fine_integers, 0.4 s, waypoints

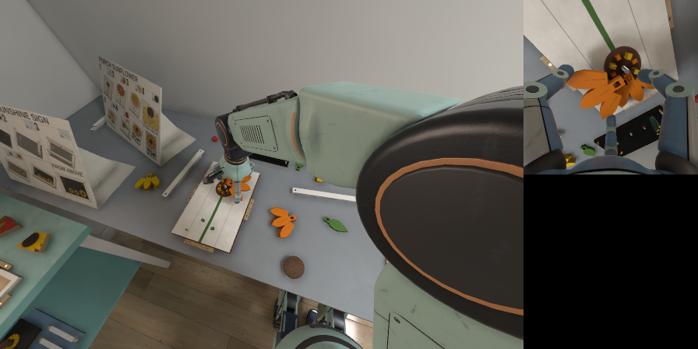R 321 419 71, 2 17 -99, 86 50 10, 104, tips 0 -65 146, 45 26 147, -54 32 146. Base. Camera 58 233 574, 53 18 -83, 32 -95 0
32125,41895,7100,-15137,-26595,-2415,10389,0,-6529,14619,4480,2553,14686,-5414,3218,14649,0,0,0

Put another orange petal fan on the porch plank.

31978,42142,5884,-15253,-26415,-2326,8855,0,-5850,14685,4499,2585,14690,-4715,2298,14730,-6,1,0
